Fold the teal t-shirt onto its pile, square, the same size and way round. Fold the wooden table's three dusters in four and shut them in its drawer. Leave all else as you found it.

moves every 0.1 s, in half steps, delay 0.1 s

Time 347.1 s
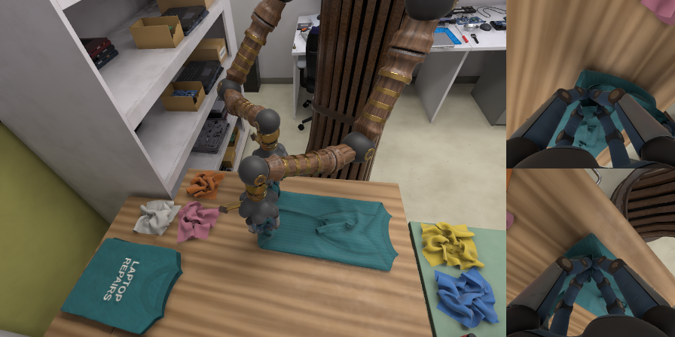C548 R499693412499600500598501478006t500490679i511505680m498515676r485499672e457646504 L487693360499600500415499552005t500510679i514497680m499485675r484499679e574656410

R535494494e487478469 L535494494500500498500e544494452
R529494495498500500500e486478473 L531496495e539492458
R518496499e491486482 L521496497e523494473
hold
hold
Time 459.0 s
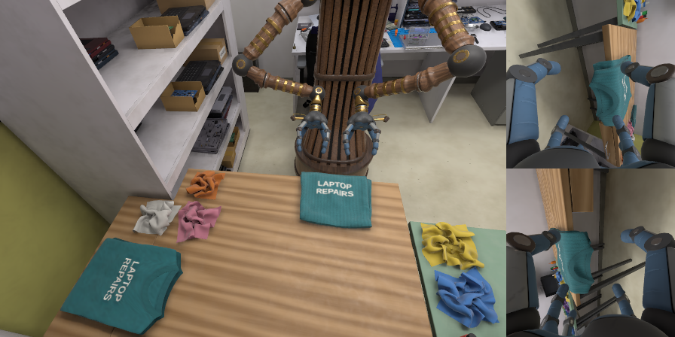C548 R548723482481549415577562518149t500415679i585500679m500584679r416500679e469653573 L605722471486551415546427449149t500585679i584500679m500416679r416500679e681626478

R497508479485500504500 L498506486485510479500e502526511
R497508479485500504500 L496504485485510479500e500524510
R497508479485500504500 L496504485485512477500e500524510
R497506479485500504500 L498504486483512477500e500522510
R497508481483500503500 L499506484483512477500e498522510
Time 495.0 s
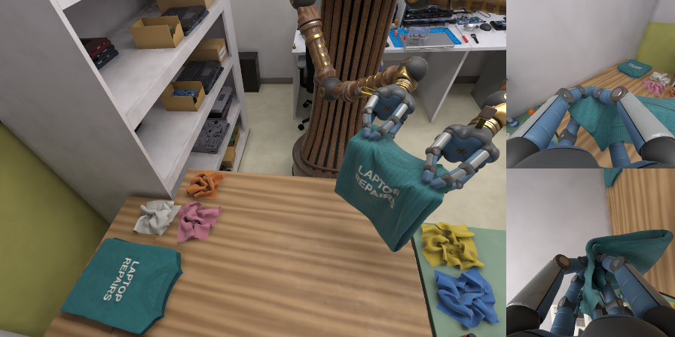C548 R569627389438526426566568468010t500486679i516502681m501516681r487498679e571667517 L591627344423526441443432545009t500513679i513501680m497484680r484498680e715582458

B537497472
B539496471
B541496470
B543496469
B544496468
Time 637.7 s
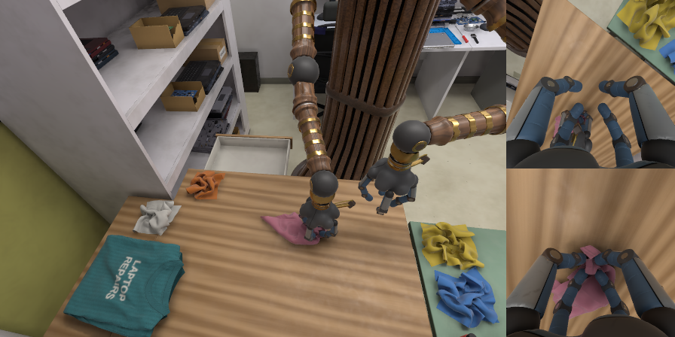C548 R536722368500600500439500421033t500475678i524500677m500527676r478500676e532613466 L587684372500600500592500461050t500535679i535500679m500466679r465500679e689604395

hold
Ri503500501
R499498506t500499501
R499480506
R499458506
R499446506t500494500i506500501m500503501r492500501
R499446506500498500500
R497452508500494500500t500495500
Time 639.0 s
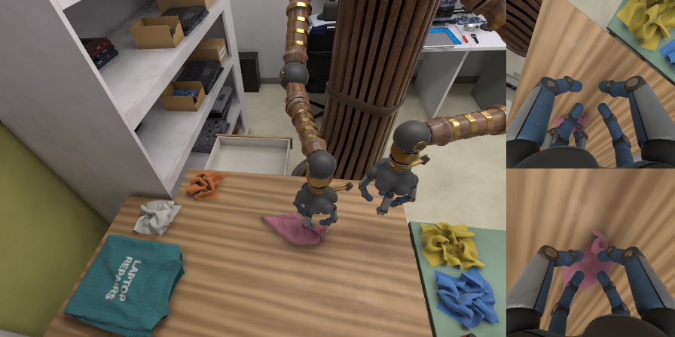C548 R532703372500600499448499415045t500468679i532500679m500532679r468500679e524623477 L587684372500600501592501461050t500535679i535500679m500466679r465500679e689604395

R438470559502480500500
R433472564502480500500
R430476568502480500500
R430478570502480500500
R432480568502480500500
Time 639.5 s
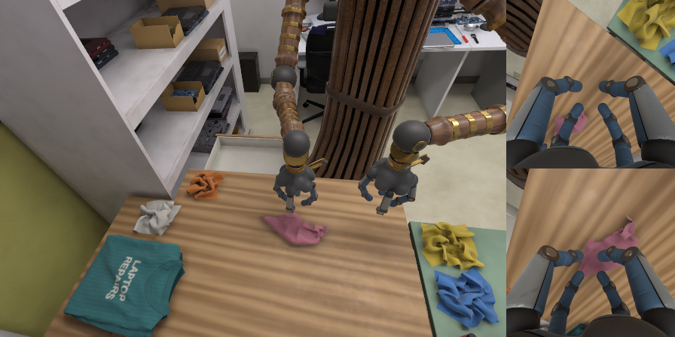C548 R516695388500600499465499406045t500468679i532500679m500532679r468500679e516633493 L587684372500600500592501461050t500535679i535500679m500466679r465500679e689603395

R437482565502478500500
R443486562502478500500
R450488561502478500500
R452486561502478500500e483512540
R452486559502478500500
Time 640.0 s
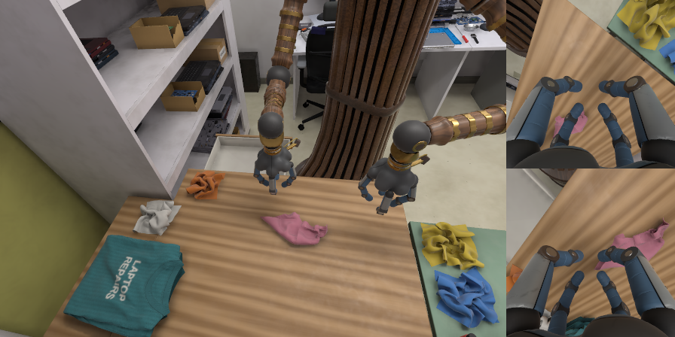C548 R499691405500600499485499401045t500468679i532500679m500532679r468500679e512640508 L587684372500600500592501461050t500535679i535500679m500466679r465500679e689603395

R454490559502480500500
R458490558502480500500
R461492556502480500500
R463492555500482500500
R465494551500484500500
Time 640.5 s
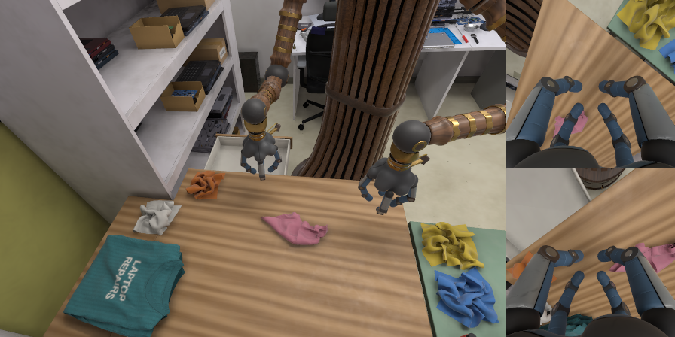C548 R487688421500600500506500400045t500468679i532500679m500532679r468500679e511644519 L587684372500600500592500461050t500535679i535500679m500466679r465500679e689603395

R468496549502484502500
R470498546502486502500
R476498539502488500500
R486498524
R494498509500498500500
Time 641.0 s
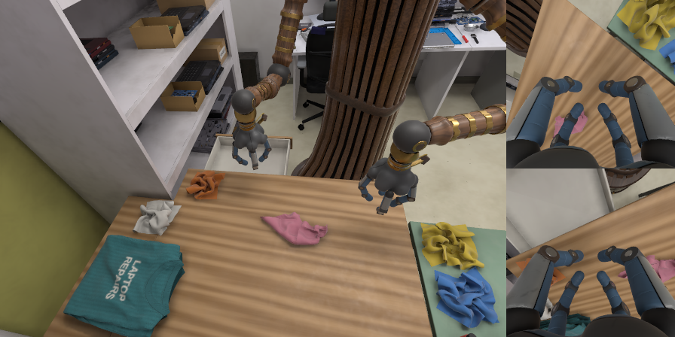C548 R479687433500600500520500402045t500468679i532500679m500532679r468500679e513647527 L587684372500600500592500461050t500535679i535500679m500466679r465500679e689603395

hold
hold
L478510500500494500500t500497500i497500500m500502500r503500500
L451524500500484500500t500497499i495500498m500505498r506500498
L433532499498478498500t500498500i498500500m500501500r502500500
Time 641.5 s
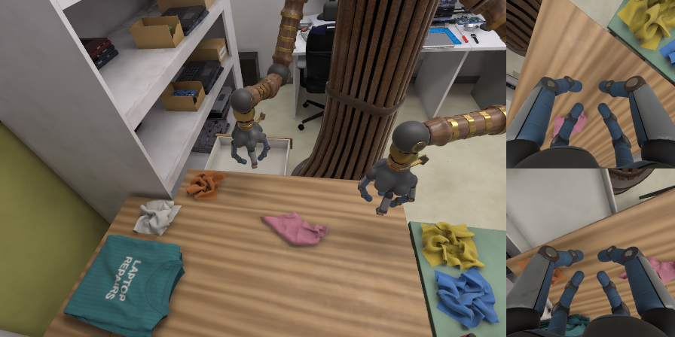C548 R478687434500600500521500402045t500468679i532500679m500532679r468500679e514647528 L586685372500600501593501463049t500534679i534500679m500466679r466500679e687605395

R500500502 L428536496498476498500t500496499i494500498m500505498r506500498
L423540498498476500500t500492496i488500495m500511495r512500495
L423540498498474502500t500501501i501500501m500499501r499500501
L425538498498474502500t500504502
L427536498498476502500r492500503
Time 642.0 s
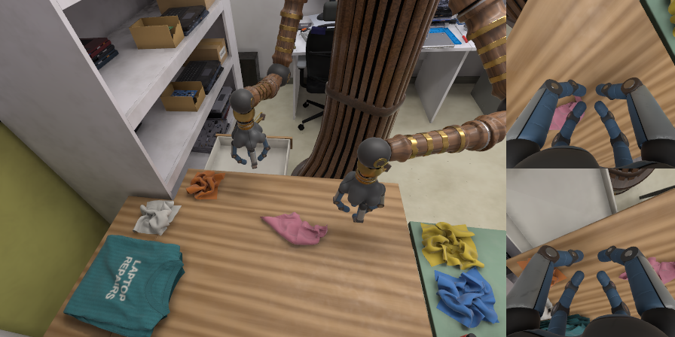C548 R478687434500600500521500402045t500468679i532500679m500532679r468500679e514647528 L565696371501600501599499485033t500527676i525500676m500475675r476500676e667618393

L435532500498478500500
L446526497498482500500
L470514499498490502500
L491504503
L502498502
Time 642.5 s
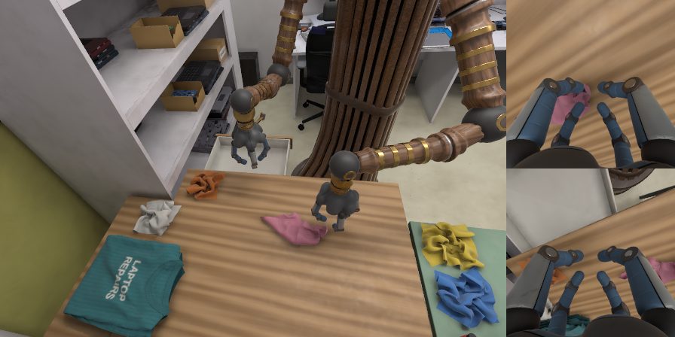C548 R478687434500600500521500402045t500468679i532500679m500532679r468500679e514647528 L550704370501600501600499504045t500532679i532500679m500468679r468500679e650626394

hold
hold
hold
L498498502
hold
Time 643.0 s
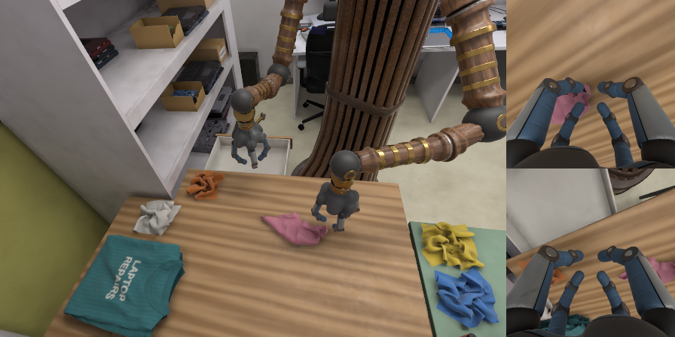C548 R478687434500600500521500402045t500468679i532500679m500532679r468500679e514647528 L550704370501600500600499504045t500532679i532500679m500468679r468500679e651626394

hold
hold
L498498502500492500500t500495500i495500500m500504500r505500500
L495500503500484500500
L495504503500480500500t500494500i495500500m500505500r505500500
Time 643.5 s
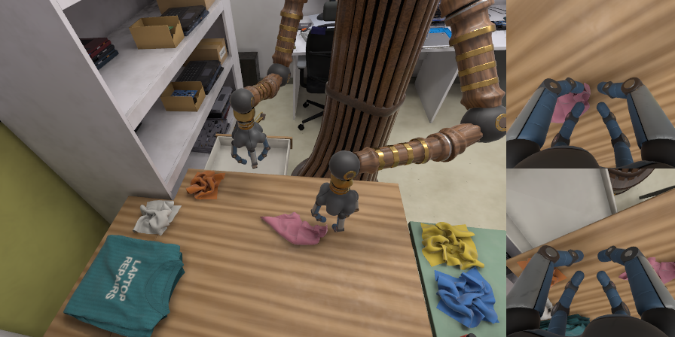C548 R478687434500600500521500402045t500468679i532500679m500532679r468500679e514647528 L549704370500600500600499508040t500530679i530500679m500470679r470500679e650626394

L495508503498476500500t500495500i495500500m500505500r505500500
L493510503498474500500t500499500i499500500m500502500r501500500
L493516505500474502500t500496498i493500497m500506497r507500497
L495520503500472502500t500499500i498500500m500502500r502500500
L497524504500472500500t500496499i494500498m500505498r506500498
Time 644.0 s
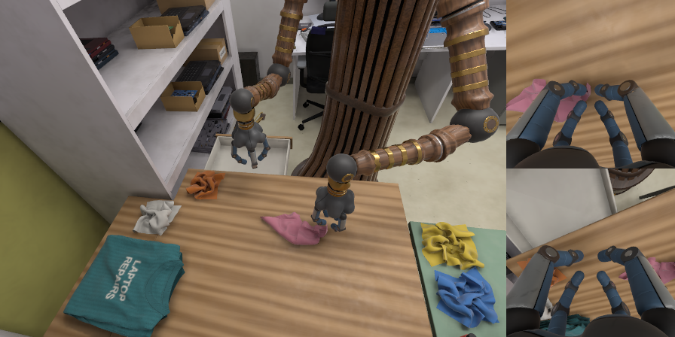C548 R478687434500600500521500402045t500468679i532500679m500532679r468500679e514647528 L548708370500600500595500531028t500524678i523500678m500476677r477500678e648631400

L497528504498476500500t500492496i489500494m500511495r511500495
L497532504498478500500t500501501i502500501m500499501r499500501
L498540502500480500500t500504502
L500544502500484500500
L499528504
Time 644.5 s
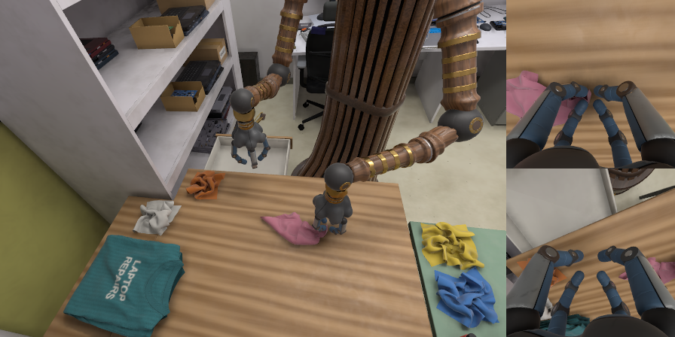C548 R478687434500600500521500402045t500468679i532500679m500532679r468500679e514647528 L547718370500600501586499551025t500523679i522500678m500478678r478500678e644636406

L499508504498498502500
L502498502
hold
Lt500499500i499500500
Lt500494500i495500500m500504500r505500500
hold
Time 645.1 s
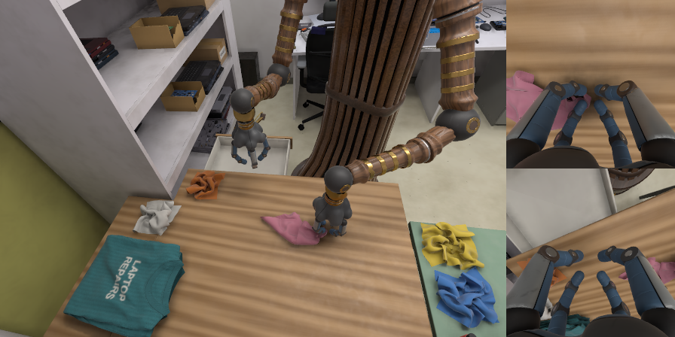C548 R478687434500600500521500402045t500468679i532500679m500532679r468500679e514647528 L547720371499600500585500553028t500524679i523500679m500476679r477500679e644638409

L500498502t500494500i494500500m500505500r505500500
Lt500494500i494500500m500505500r505500500
Lt500494500i494500500m500505500r505500500
Lt500494500i494500500m500505500r506500500
Lt500494500i494500500m500505500r506500500
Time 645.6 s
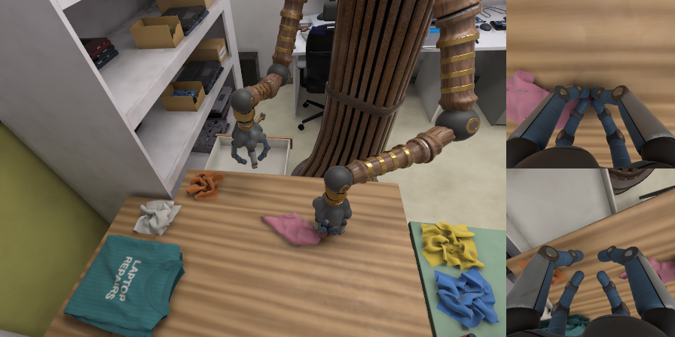C548 R478687434500600500521500402045t500468679i532500679m500532679r468500679e514647528 L547720370500600500585500553011t500514679i515500679m500483679r484500679e644637408

Lt500494499i493500499m500505499r506500499
Lt500493499i492500499m500506499r507500499
Lt500492500i490500500m500507499r508500500
Lt500491499i489500499m500507499r510500500
Lm499509500r512500498
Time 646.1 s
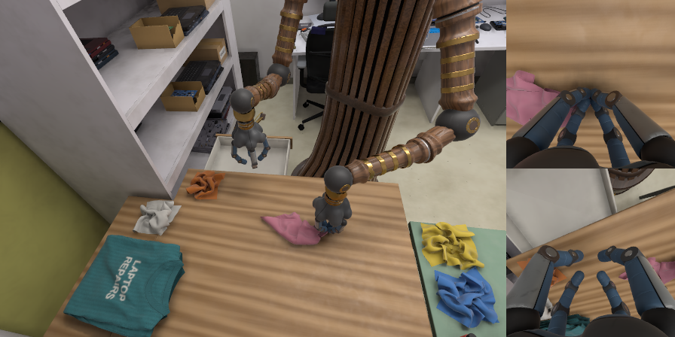C548 R478687434500600500521500402045t500468679i532500679m500532679r468500679e514647528 L547720371499600500585500553003t500510682i512499683m501487680r487500682e644637408

Lm500510499r511501496
Li491501496m500511498r509501496
Lt500487494i485500493m500511492r515500493
Lt500482491i478500489m500517487r522500489
Lt500477488i471500484m500523482r529499484
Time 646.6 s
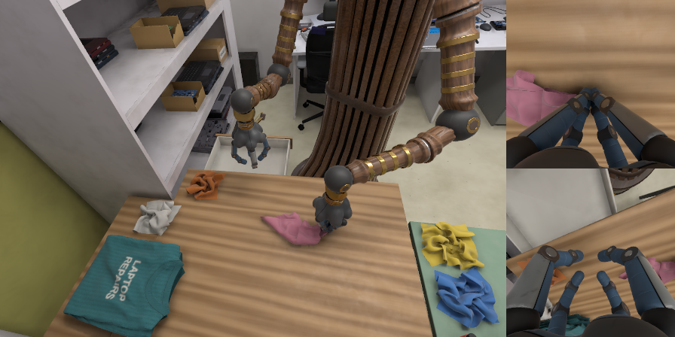C548 R478687434500600500521500402045t500468679i532500679m500532679r468500679e514647528 L547720370499600500585501553001t500511684i511500684m500490683r489501684e644637408

Lm500524484r528500485
hold
hold
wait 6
L500486502e496494487
L498472502
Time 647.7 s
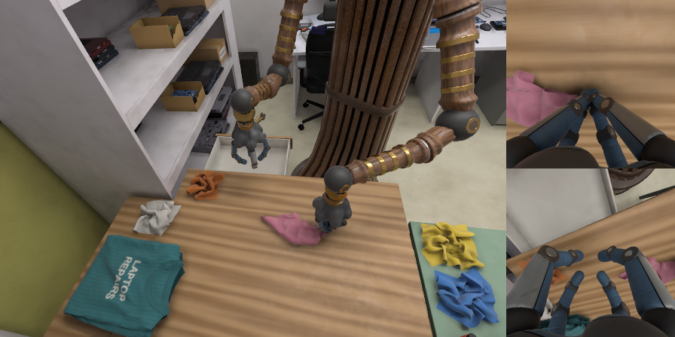C548 R478687434500600500521500402045t500468679i532500679m500532679r468500679e514647528 L547720371500600500585500553001t500509683i509499683m499489682r491499683e644637408

L496464499
L496462499
L496460501
L496460501
L496464501t500495496i497501496m501505497r503501495
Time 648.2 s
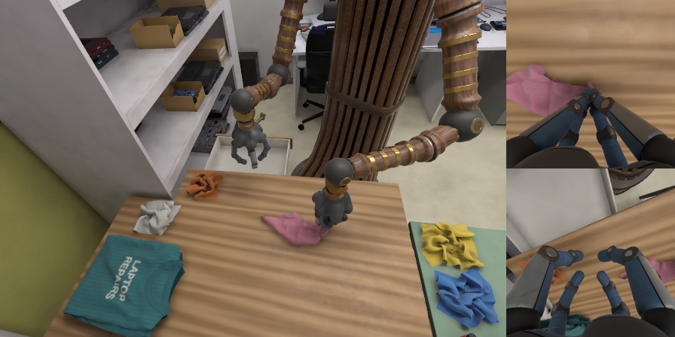C548 R478687434500600500521500402045t500468679i532500679m500532679r468500679e514647528 L546710370499600500585501553001t500509683i509499683m499489682r491499683e644636406

L498470502t500498496i498500496m500505498r503500496
L498482502m500505497r503500495
L500494502
Lt500495497i493500496m500507496r507499496
Lt500494496i492500495m500508495r509499495
Li491500495m500509495
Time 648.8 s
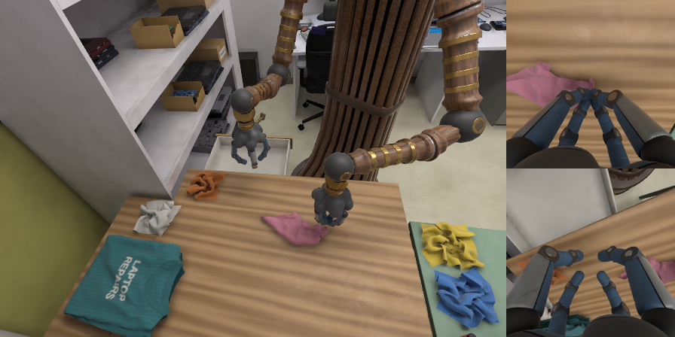C548 R478687434500600500521500402045t500468679i532500679m500532679r468500679e514647528 L545705370500600500585500553002t500510680i511499681m500488681r488499681e644635404

Li491500495r510500495
L502498502r509500495
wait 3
L494516499500502498500t500497498i495500496m500505496r506500496
L488534496500504498500t500508499i506501498m501494498r494501498
L488544496500504500500t500520499i519501498m501480500r479501500
L492546499498504500500t500520500i522500499m501477500r476500500
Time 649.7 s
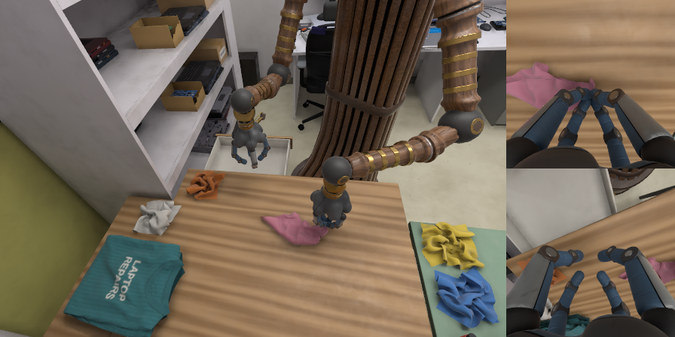C548 R478687434500600500521500402045t500468679i532500679m500532679r468500679e514647528 L544709369501600500585499552004t500512679i512499680m500488679r487500680e642635404

L498544502t500516500m500483500r483500500
L499538504t500507500i509500501r493500499e494502501
L502522502500500502500i503500500m500498500r499500499
hold
Lt500499500i499500500
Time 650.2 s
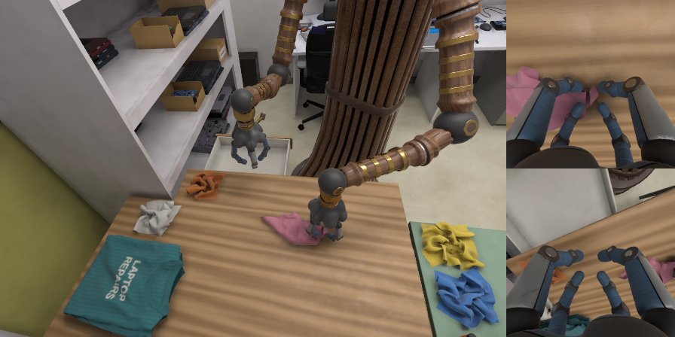C548 R478687434500600500521500402045t500468679i532500679m500532679r468500679e514647528 L543720368501600500586499550046t500534679i534499679m501467678r466500679e640636404

L499498504m499500501
Lr501500500
hold
L500500502m499500500
L502502502
L502504502
L500504502
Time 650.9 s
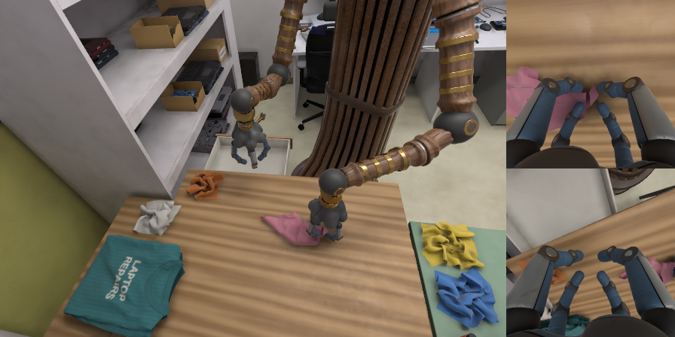C548 R478687434500600500521500402045t500468679i532500679m500532679r468500679e514647528 L543721368500600500586500550044t500533679i533499679m500469679r468500679e640636405

L499504504
L501504504m499498501
L502504502
Lm500497502
hold
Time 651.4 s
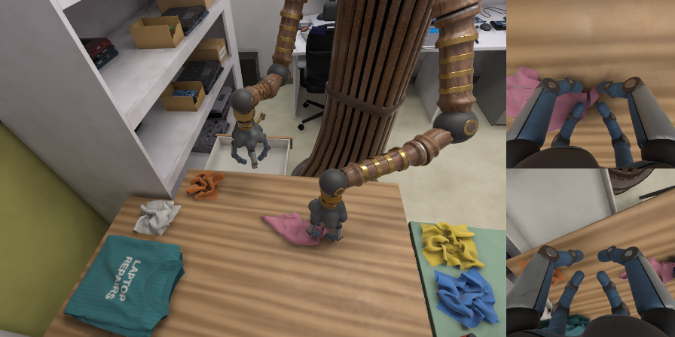C548 R478687434500600500521500402045t500468679i532500679m500532679r468500679e514647528 L543721368500600500586500550044t500533679i533499679m500469678r468500679e640636405

hold
Lm500496502
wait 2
Lt500495500i495501500m500503501r505500500
hold
Lt500494500i494500500m500503501r505500500
Lt500495500i494500500m500504501r505500500
Lt500495500i494500500m500504501r505500500
Lt500494500i494500500m500498501r505500500
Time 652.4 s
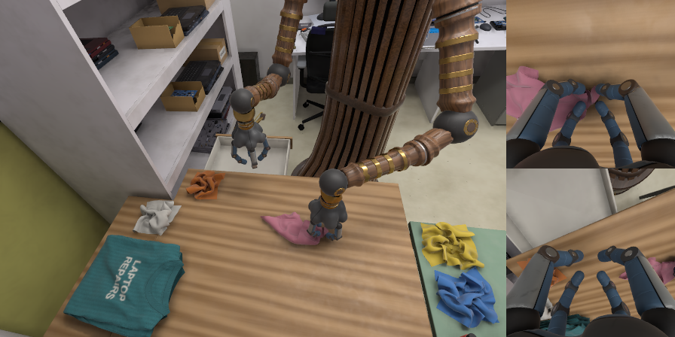C548 R478687434500600500521500402045t500468679i532500679m500532679r468500679e514647528 L543721368499600500586501551033t500526679i527500679m500473678r473500679e640636405

Lt500494500i494500500r505500500
L501502504t500494500i494500500r505500500
L501502504t500494500i493500499m500497501r505500500
Lt500494500i493500499r506500500
Lt500494500i493500499r506500500
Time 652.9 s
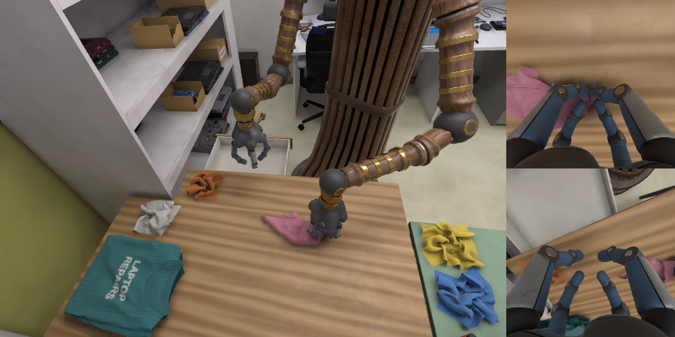C548 R478687434500600500521500402045t500468679i532500679m500532679r468500679e514647528 L543721368500600500586500551023t500517679i519500680m500474678r480500679e640636405

L502504502t500494499i494499499r506500499
Lt500493499i493500499r507500499
L500504502t500498499i497500499r507500499
L500504502r508500499
L500504502t500495498i494501497m499500500r505500497
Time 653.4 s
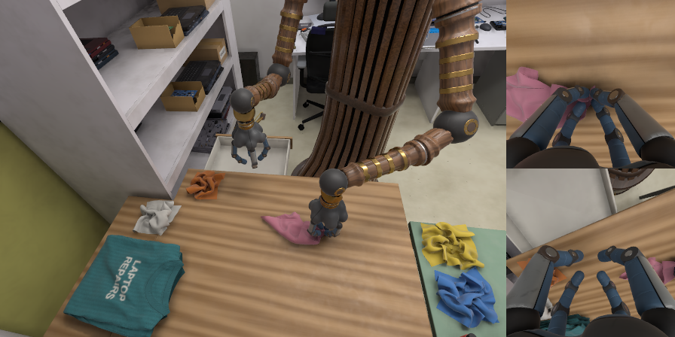C548 R478687434500600500521500402045t500468679i532500679m500532679r468500679e514647528 L543721368500600500586500550020t500512681i515499681m500473678r485500681e640636405

Lt500489495i486501493m500508497r512500492
L499502504t500484491i477501487m500516492r520500486
Lt500482489i473502483m500520490r525501484
L500502502r523502485
L500502502m499513493
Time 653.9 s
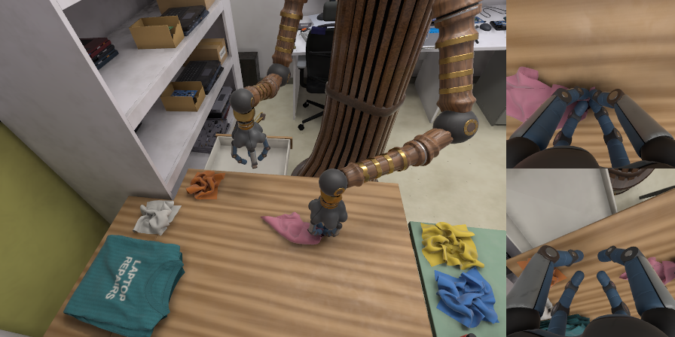C548 R478687434500600500521500402045t500468679i532500679m500532679r468500679e514647528 L543721368500600500586500550009t500509679i514497680m501480675r489497679e640636405

Li474503484
L501504504
hold
hold
Lr522503486
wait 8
L500504502
hold
hold
hold
hold
hold
L499492504
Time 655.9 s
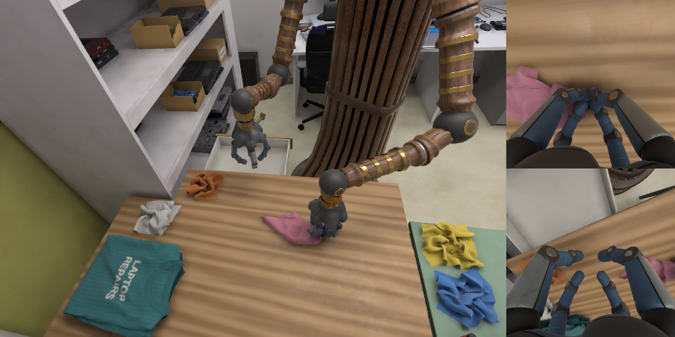C548 R478687434500600500521500402045t500468679i532500679m500532679r468500679e514647528 L543721368500600500586500551008t500509679i514497680m501481675r489497678e640636405

L497478504
L496468501
L494460501
L494456501
L494456501m500510494
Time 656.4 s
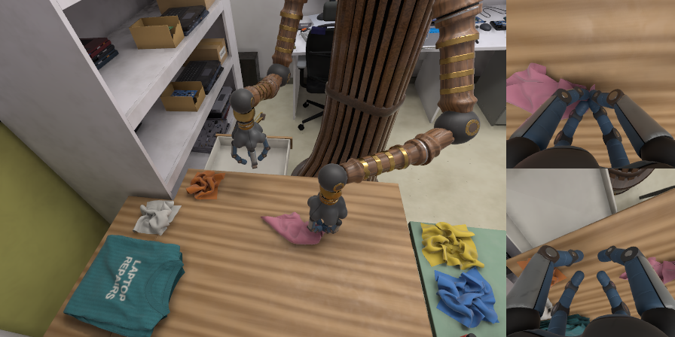C548 R478687434500600500521500402045t500468679i532500679m500532679r468500679e514647528 L542714368500600500586500550005t500508679i513496680m500483674r492496677e640635404

L496456501
L496460501
L496464501
L495470503
L495482503
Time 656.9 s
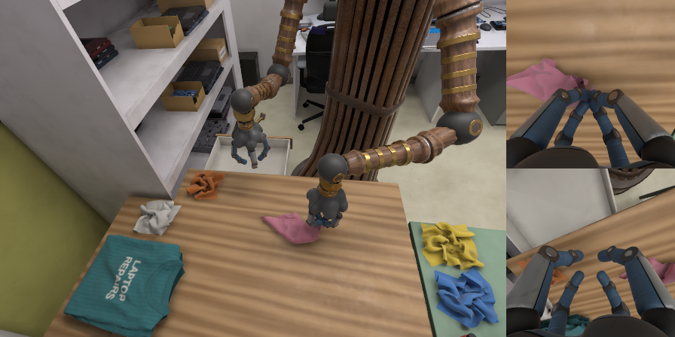C548 R478687434500600500521500402045t500468679i532500679m500532679r468500679e514647528 L541703368500600500586500550005t500508678i513496680m499483673r492496677e640634401

hold
L502498502
hold
hold
hold
L491480505496500501500e496494489
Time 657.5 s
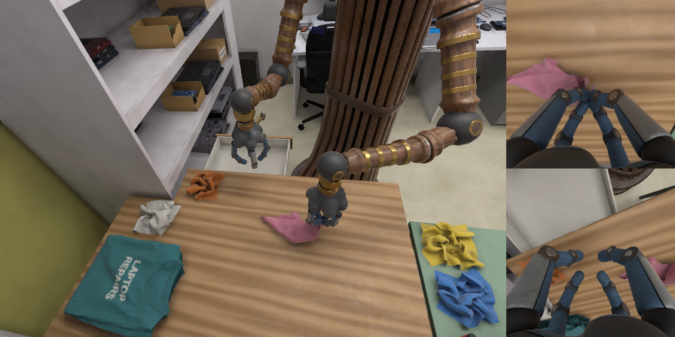C548 R478687434500600500521500402045t500468679i532500679m500532679r468500679e514647528 L540702368500600500586500550005t500508678i513496680m499483673r492496677e639634400

L481462505491500505500e494492487
L477450506489502504500
L477446506489500504500
L473442506489500506500
L473438506487500508500
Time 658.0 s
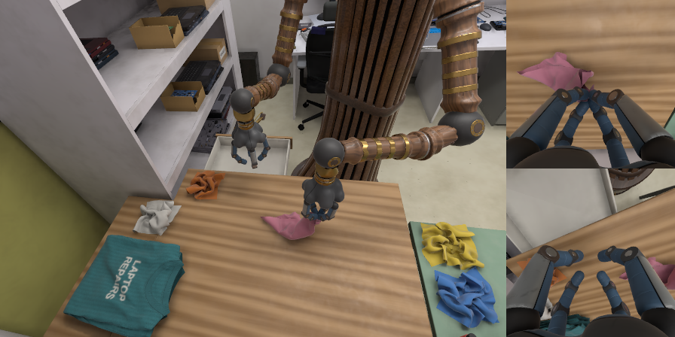C548 R478687434500600500521500402045t500468679i532500679m500532679r468500679e514647528 L535692368497600493586506550005t500508678i513496680m499483673r492496677e638632398

L473434506487500508500
L473430506487500508500e485486477
L473428504485502508500
L473426502485504508500
L475424502487506508500
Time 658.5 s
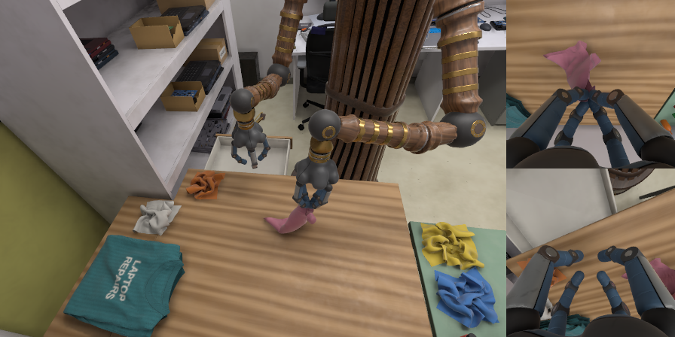C548 R478687434500600500521500402045t500468679i532500679m500532679r468500679e514647528 L527673369490597480586519548005t500508679i513496680m499483673r492496677e636629394

L478424500486510510500
L480424501486512510500e497476471
L480424499486512510500e495472469
L480426497484514510500e495474471
L482428499486514510500e494476473
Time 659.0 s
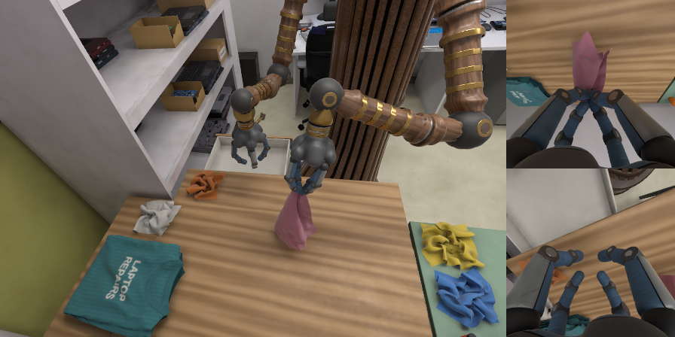C548 R478687434500600500521500402045t500468679i532500679m500532679r468500679e514647528 L521652368479593469587532537005t500508679i513496680m499483673r492496677e633624387

L484430497486512510500e494476473
L484432497488510510500e494476475
L486436496489510508500
L488440496489510508500
L490446496491510507500
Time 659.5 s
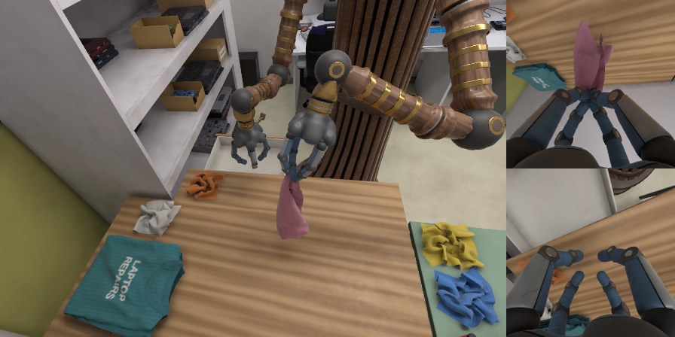C548 R478687434500600500521500402045t500468679i532500679m500532679r468500679e514647528 L516633366467586461587544522005t500508679i513496680m499484673r492496677e632617380

L492454497491508507500
L496472499
hold
hold
hold
